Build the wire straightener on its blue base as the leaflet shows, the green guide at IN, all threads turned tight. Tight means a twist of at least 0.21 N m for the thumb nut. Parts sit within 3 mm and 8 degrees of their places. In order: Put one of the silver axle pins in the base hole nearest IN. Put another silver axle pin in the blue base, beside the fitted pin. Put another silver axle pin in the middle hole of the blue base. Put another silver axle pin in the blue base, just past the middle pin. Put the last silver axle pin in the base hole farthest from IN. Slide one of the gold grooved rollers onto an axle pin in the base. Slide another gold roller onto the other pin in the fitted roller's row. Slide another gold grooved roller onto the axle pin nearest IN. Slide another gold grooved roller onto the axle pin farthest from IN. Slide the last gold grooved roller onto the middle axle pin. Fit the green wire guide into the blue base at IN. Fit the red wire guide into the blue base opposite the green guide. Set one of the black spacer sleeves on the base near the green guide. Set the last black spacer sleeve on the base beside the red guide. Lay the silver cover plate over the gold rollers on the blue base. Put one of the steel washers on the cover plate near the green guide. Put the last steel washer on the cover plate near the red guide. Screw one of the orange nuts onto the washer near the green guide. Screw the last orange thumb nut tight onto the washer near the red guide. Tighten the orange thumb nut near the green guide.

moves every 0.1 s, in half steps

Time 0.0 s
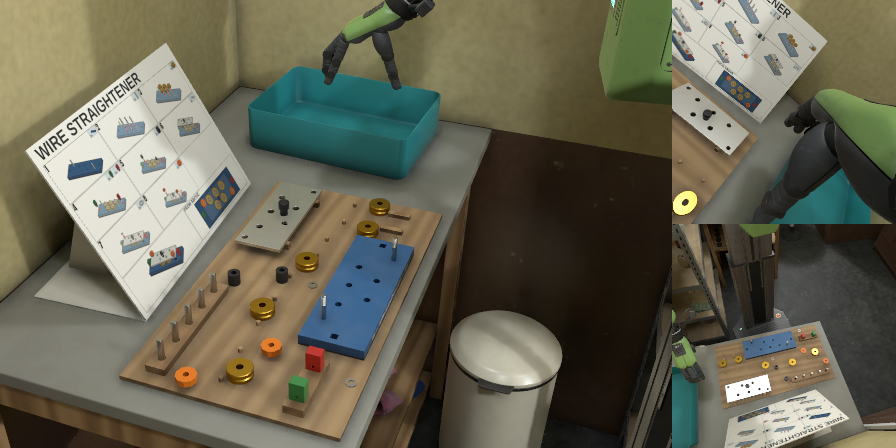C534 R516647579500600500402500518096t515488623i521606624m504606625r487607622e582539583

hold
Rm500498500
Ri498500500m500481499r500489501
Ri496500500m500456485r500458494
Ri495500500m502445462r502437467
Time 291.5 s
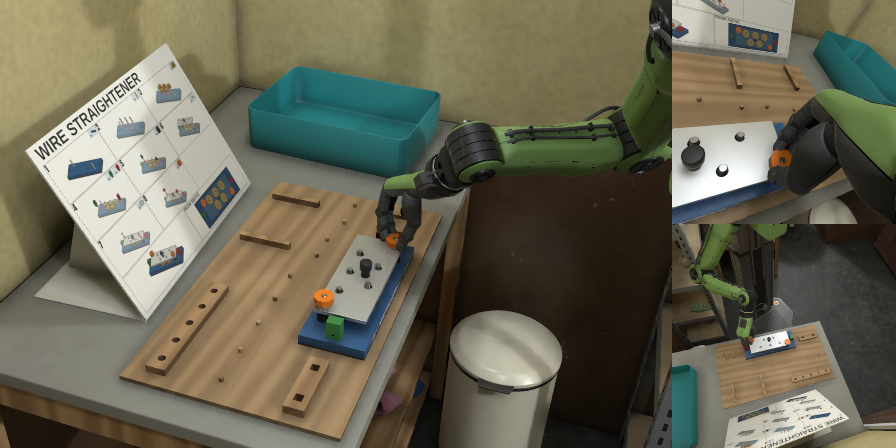C534 R528687518485598491447500585019t516528624i523561626m504562624r490543556e619647528

Rt503526491i498485494m501486495
R506498500t501509498i500495499m501495499
Rt500499500i500501500m500501500
R504500500501500498500t500498500i499502500m499502500
R503502497506492490500t500497500i499503500m499503500
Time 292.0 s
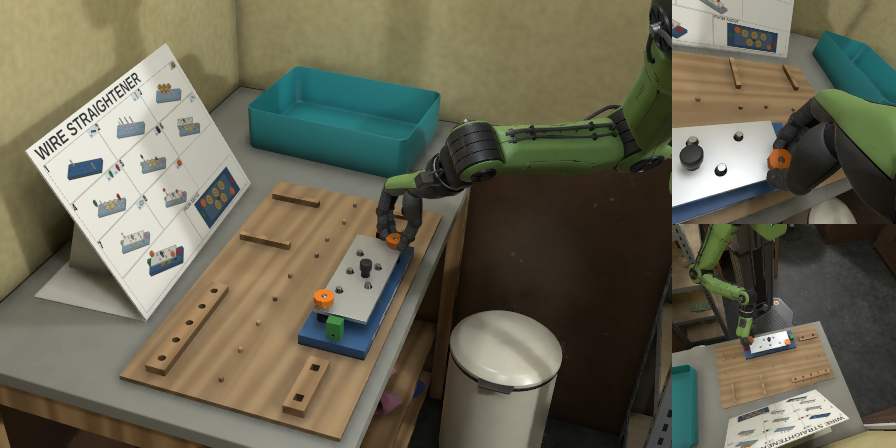C534 R529687518485599491447500585024t517525624i523564626m505564625r490543556e619646528

R499502497511482483500t500497500i499503500m499503500
R497500497514474480500t499493500i500511499m501510500r500498504
R497498497515470482500t499495500i500511498m501508500r500497506
R497498497515470484500t499497500i501507499m502505501r500498507
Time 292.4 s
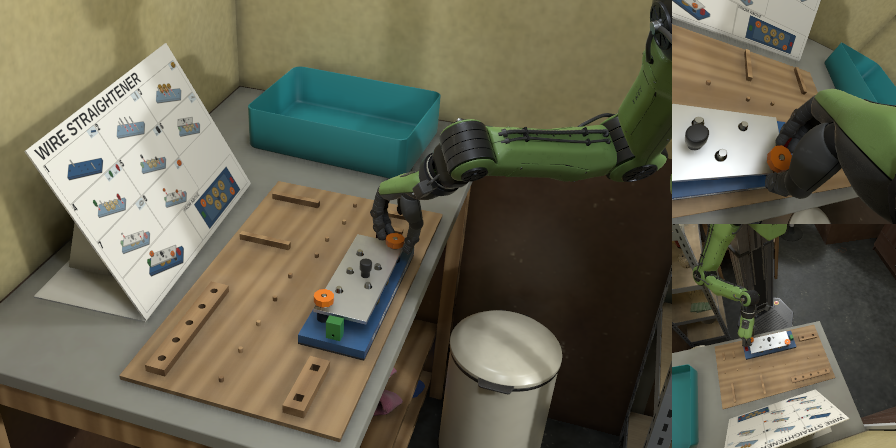C534 R529687518499600499434500575039t516520624i523574625m505573625r490541559e616649525

R497500497514468486500i501501500r500500506
R497500497513468488500
R497500497513468490500t500501500i500498500
R500500496514466491500i500499500r500500501
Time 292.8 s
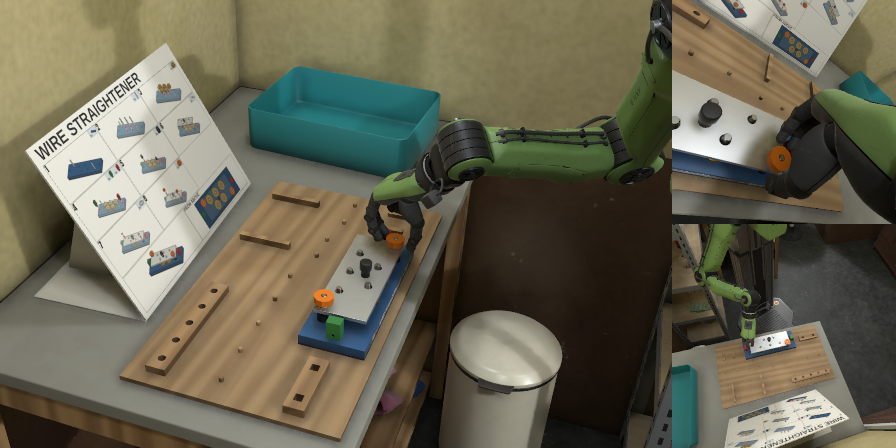C534 R529687518507599510419500558040t515519624i523575625m506574626r490541565e615649524

R500500496514466491500
R500500496514466492500
R500500496513466494500
R501502496515466495500
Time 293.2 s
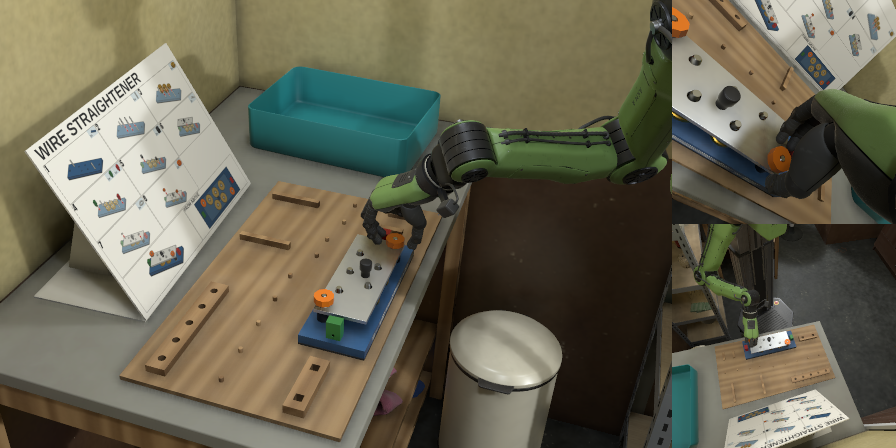C534 R529687517509597522407500536039t515520624i523574625m506574626r490540566e616649525

R501500496515466495500
R501500496514466497500
R501502496513466499500
R501502496515466500500
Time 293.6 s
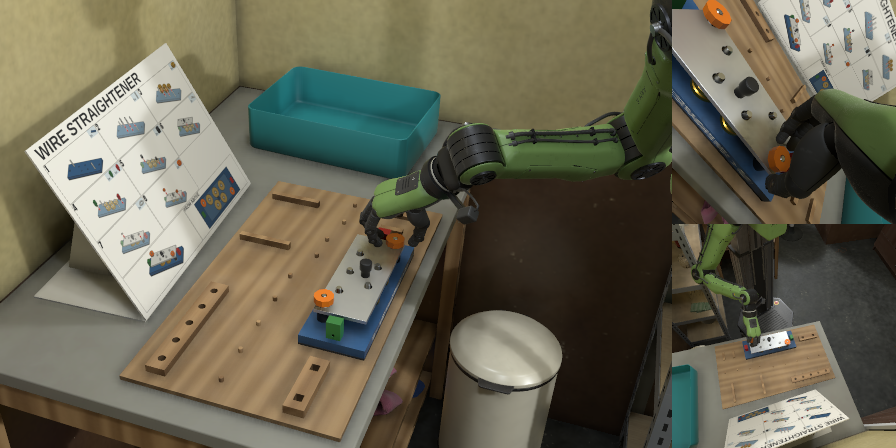C534 R529687517504594534401500513039t515520624i523574625m506574626r490540566e619648526

R501502496513468499500
R501500496509480499500
hold
hold
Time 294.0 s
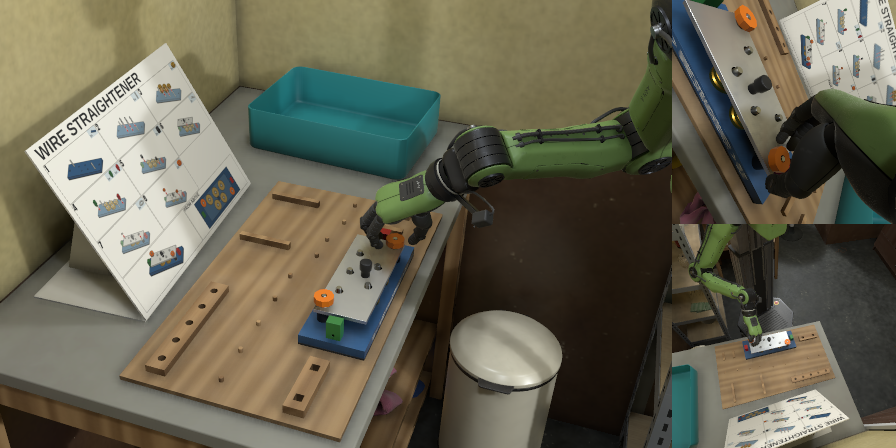C534 R529687517499591541400500497039t515520624i523574625m506574626r490540566e622647527

hold
Rt500505500i500495500m500494500
hold
Rm500494500
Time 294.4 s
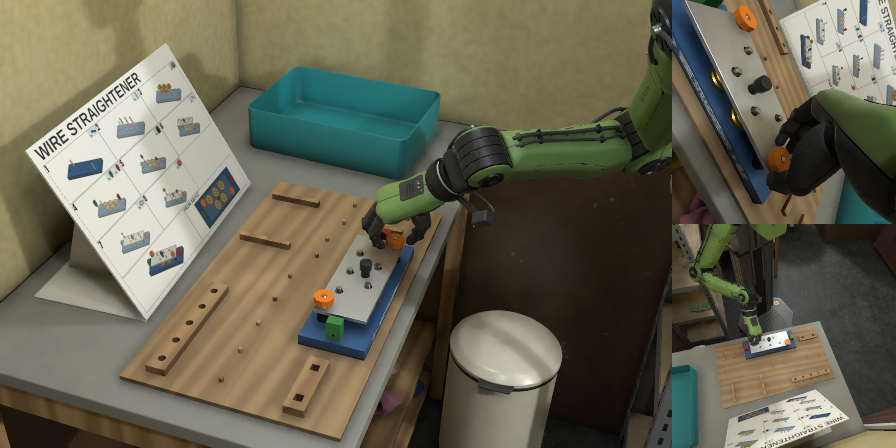C534 R529687517499591541400500498030t516524624i523570625m506568626r490540566e622647527

Rt499504500i500495500m500494500
Rt499504500m500494500
Rt500504500i500495500m500494499
Rt500499500i500495500m500500499
Rt500505499i500498499m500496498
Rt502520494i499492497m500489495r500500498
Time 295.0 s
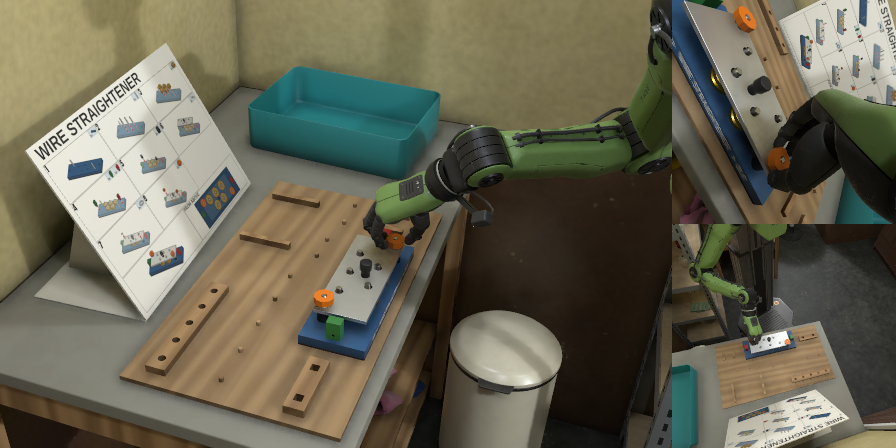C534 R529687517499591541400500498024t515526624i524565625m506565626r490540566e621647527

Rt503533488i498486495m499483493r500500497
Rt504536484i498483494m499481491
Rt505535485r500500497
Ri498483494r500500497
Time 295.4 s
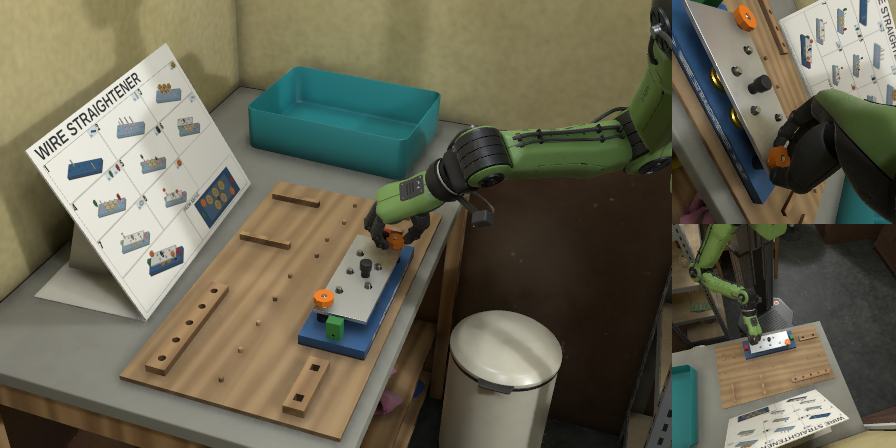C534 R529687517499591541400500498020t514529624i524565625m505564625r490541562e622646527

hold
Rr500501497
R498500499498506499500
R496500499492518499500
R496500499487528501500i497483494r500501498
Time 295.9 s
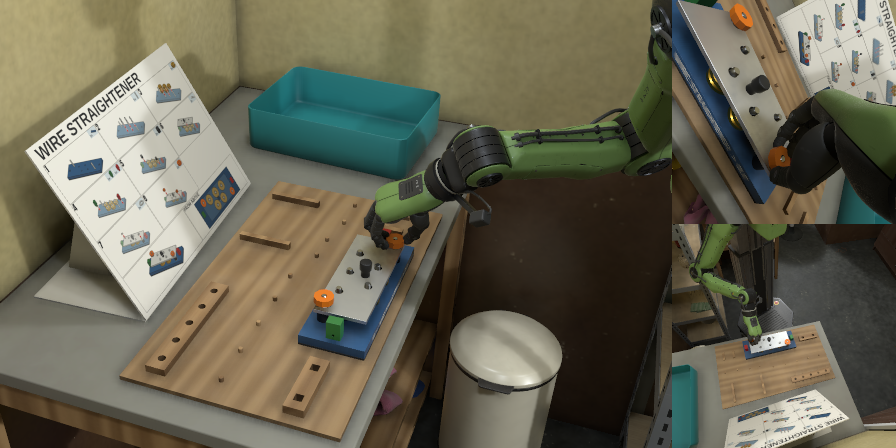C534 R529687517501592538400500503020t513529624i524564625m505564625r490541558e621647526

R496500500484534502500
R497500503484536502500
R499498504484536502500t510535485i497485495m500482492r500501499
R499498504486536503500
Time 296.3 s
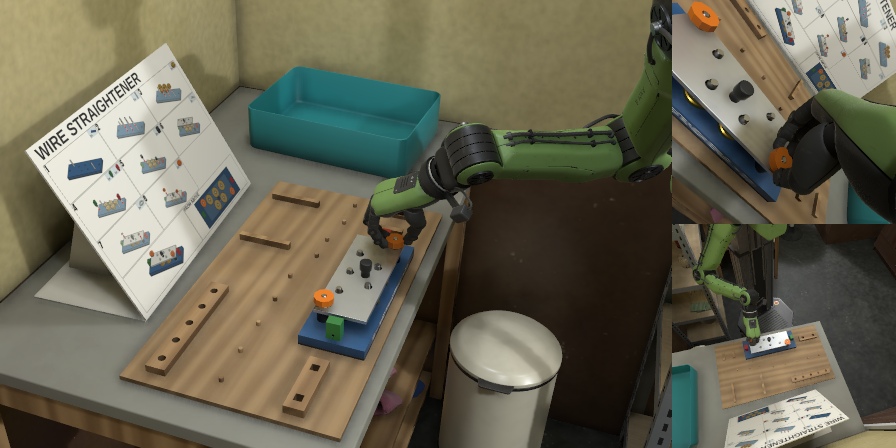C534 R529687517507596527404499526020t510528624i524562624m506564625r490543557e618649525

R499500504486534503500t512536485
R501500503485534505500
R500500504484536507500t513536484
R500500504489530506500
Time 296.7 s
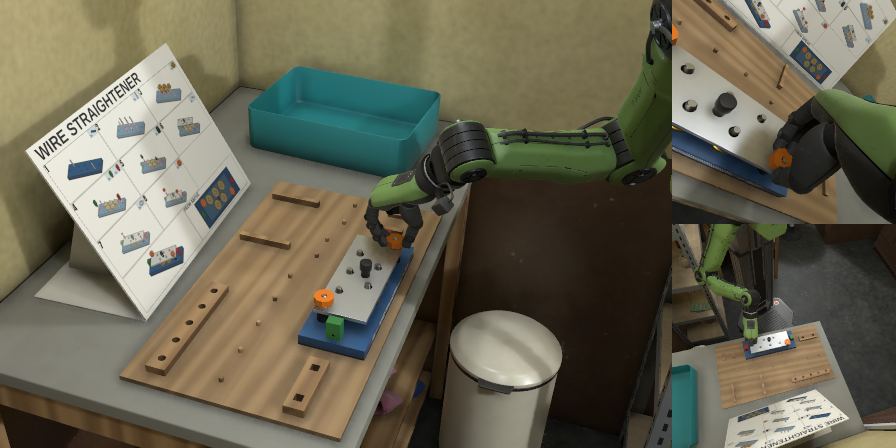C534 R528687517508599515413499549019t512528624i524561625m507565625r490543556e615650524

R503500503495516502500
hold
R501502503
hold
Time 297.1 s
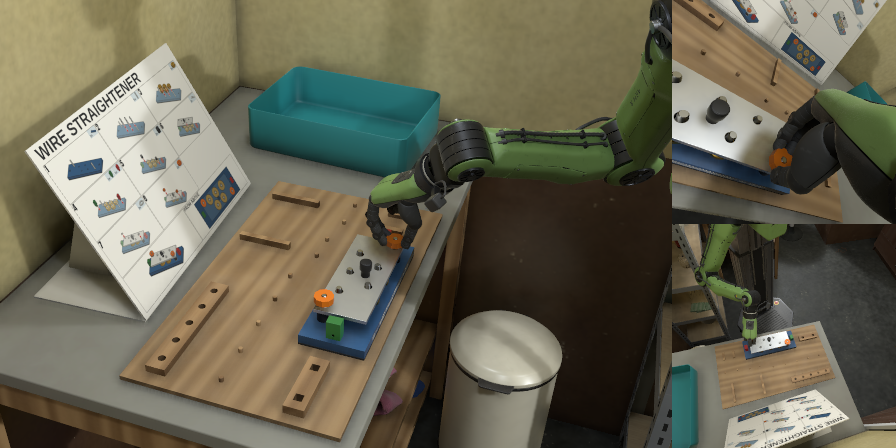C534 R528687517507599512416500554019t513529624i524561625m507565625r490543556e615650524

R503502503497508501500
R502502505491522505500t511536484m498480492
R504500506488532508500
R504500506487536512500
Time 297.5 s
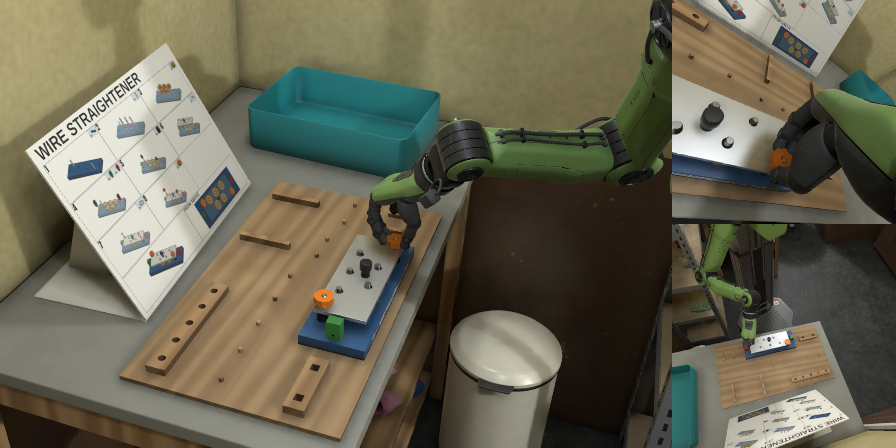C534 R528687517505600506423500564019t513529624i524562625m507565625r490543556e615650524

R506502507486534514500
R506502507485534516500
R507502505485532518500
R509502506484528519500t512536484
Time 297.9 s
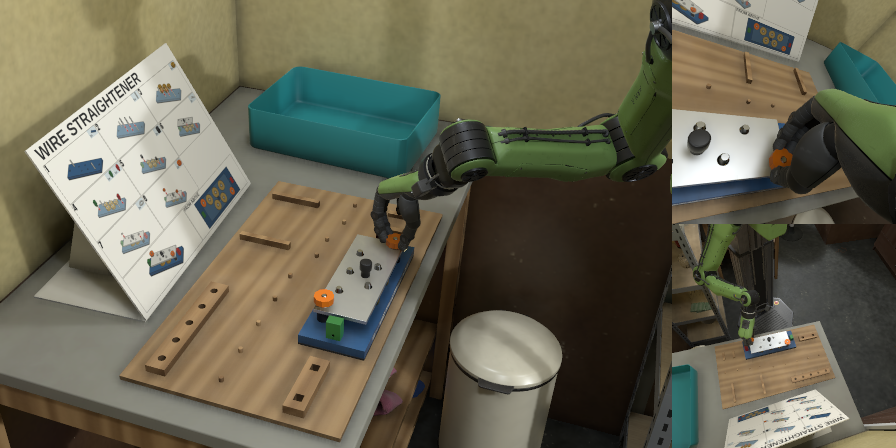C534 R528687517494600496439500579019t513529624i524561625m508565625r490543556e616648526

R509502506487522516500
R507502505492514510500
hold
hold
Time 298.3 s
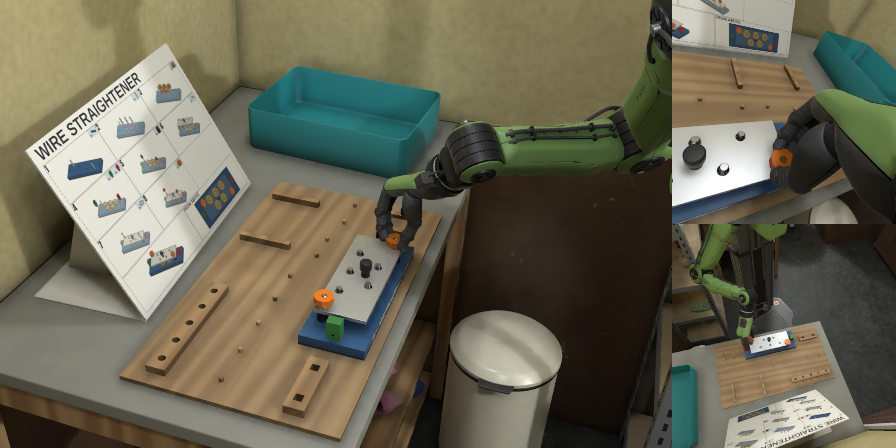C534 R528687517485598491447500585019t514529624i524561625m508565625r490543556e619647528

Rt511529489i498489496m498483494
R504500501t504512497i499496499m499493498
R504498501t500499500i500501500m500501500
R504498501t500498500i500502500m500502500
R504496501t501497500i500503500m500502500
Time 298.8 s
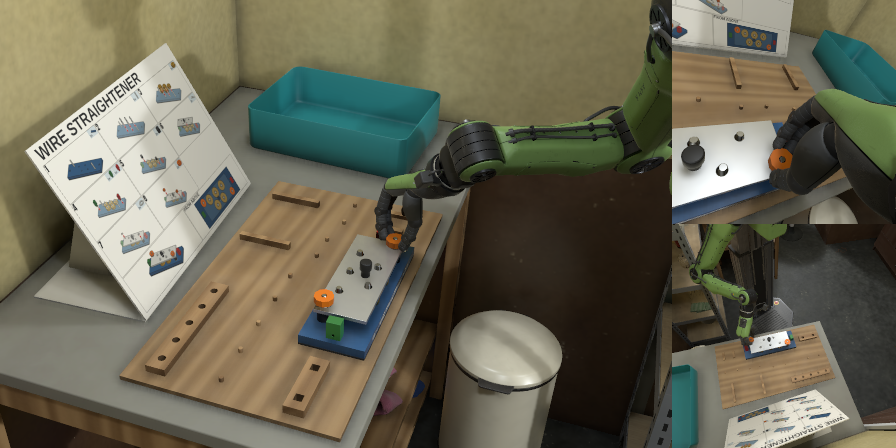C534 R529687518485598491448500585025t513526624i524564625m508568626r490543556e619647528

R502490501501502498500t501497500i499503500m500503500
R501470498501508496500t501492500i500509500m500508500r500498504
R496450494502512494500t501494500i499510500m499506500r500497506
R484454481505498493500i500506500r500497507
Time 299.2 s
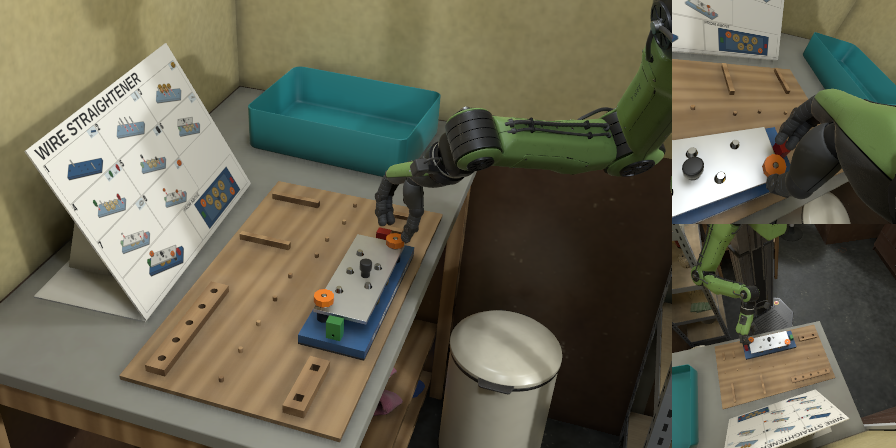C534 R528680517487599493453500588040t514520624i524574625m507574626r490541561e615648527

R475472471506480490500r500499506
R476490469506468490500m499499500
R479498472508466490500
R480502475507466492500t500501500
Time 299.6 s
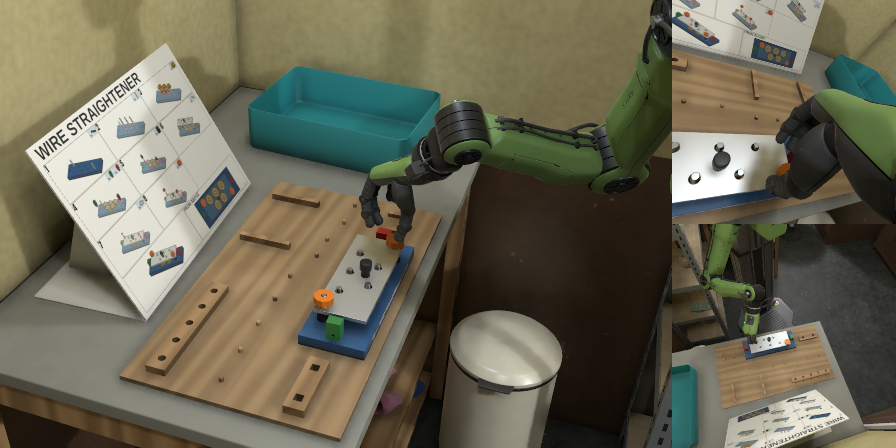C534 R524678511496600496435500576040t515519624i524574625m506574626r490540565e609652521

R480502475507466492500
R480502475509466493500
R482504474509466493500r500500501
R483504476509466493500
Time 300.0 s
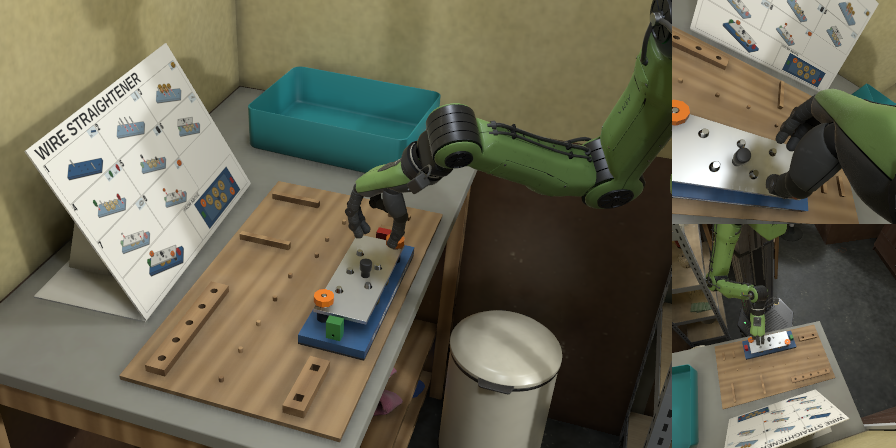C534 R520678506501600502418500557039t515520624i524574625m506574626r490540566e606655516

R483502476511466494500
R483502476511466494500
R484504474510466495500
R484504474512466496500
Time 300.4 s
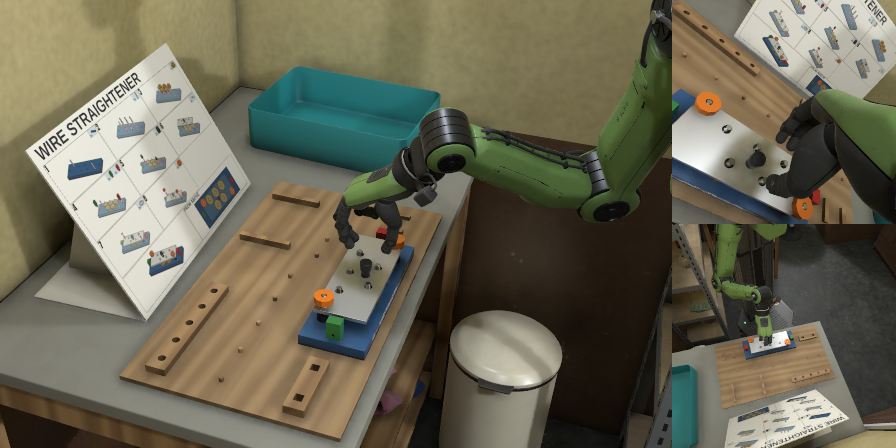C534 R517679502504599510407500536039t515520624i524574625m506574626r490540566e604657510

R485502477512466496500
R485502477512466496500
R484504474511466498500
R482504474513466501500
